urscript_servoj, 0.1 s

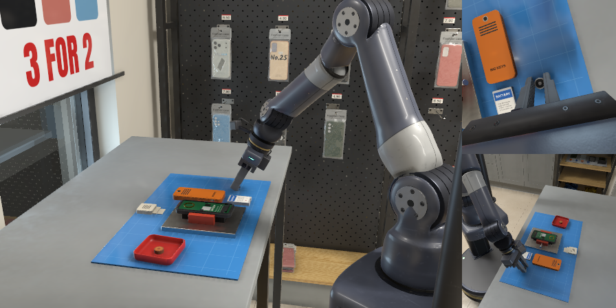R joints 6 35 95 33 33 115, 569 13 23, 38 26 -89, 56 -83 0, 18. Torso joints 431. Camera -278 862 518, 68 -66 -32, -70 -72 0
servoj([0.1062, 0.6183, 1.6498, 0.5808, 0.5727, 1.9986])
rq_move(212)
set_torso([0.431])

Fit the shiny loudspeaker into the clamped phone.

servoj([0.1050, 0.6051, 1.6425, 0.5629, 0.5893, 2.0207])
rq_move(224)
